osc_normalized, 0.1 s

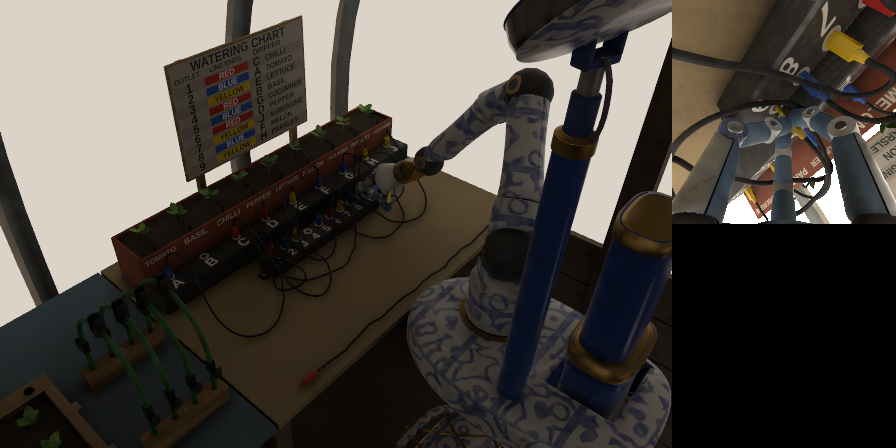R 588 -176 60, 75 9 -66, 64 13 75, 1, tips 0 1 140, 10 7 145, -11 5 146. Base. Camera -322 887 1037, 55 -57 -62, -73 -68 -1

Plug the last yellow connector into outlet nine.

[0.002, 0.006, 0.000, 0.000, 0.000, 0.000, 0.81, 0.000, 0.000, 0.000, -0.007, -0.005, -0.005, 0.000, 0.000, 0.000, 0.000, 0.000, 0.000]
